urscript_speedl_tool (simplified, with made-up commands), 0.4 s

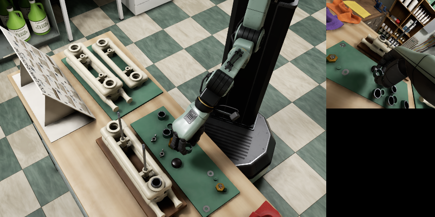R 86 1036 634, 0 100 0, -82 0 -57, 23, tips 19 35 149, 31 77 150, 8 76 150, -14 49 70. Base. Camera 1126, 0 79 61, 100 0 0

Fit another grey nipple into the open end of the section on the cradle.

speedl(in_tool([-0.180, 0.115, -0.090, -0.02, 0.01, 0.02]), a=5)
rq_move(238)
set_thumb([0.000, 0.000, 0.000])
set_index([0.000, 0.000, 0.000])
set_middle([0.000, 0.000, 0.000])
set_ring([0.000, 0.007, -0.006])
set_base([0.000, 0.000, 0.000])
